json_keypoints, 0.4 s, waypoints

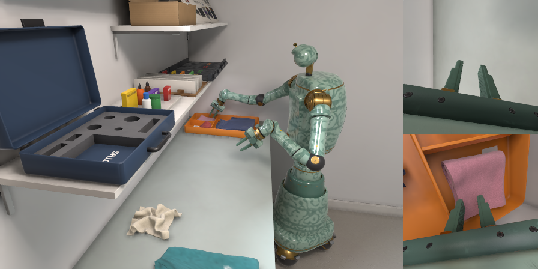R 661 -494 867, 48 -7 -87, 87 -13 48, 24. L 468 230 925, 74 -14 -65, -64 12 -76, 29. Base. Camera 575 1712 1606, 7 -92 -38, -100 -8 0
{"right": {"points": [603.4, -486.0, 972.2, 641.7, -491.4, 856.5, 680.1, -497.2, 878.0]}, "left": {"points": [379.0, 246.7, 1003.5, 452.6, 232.9, 906.6, 484.0, 227.0, 943.7]}, "base": [0.0, 0.0, 0.000]}

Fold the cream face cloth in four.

{"right": {"points": [555.6, -472.5, 1031.2, 608.3, -480.1, 921.4, 643.6, -485.3, 947.7]}, "left": {"points": [378.9, 246.9, 1003.5, 452.6, 233.1, 906.7, 483.9, 227.2, 943.8]}, "base": [0.1, -0.1, 0.000]}
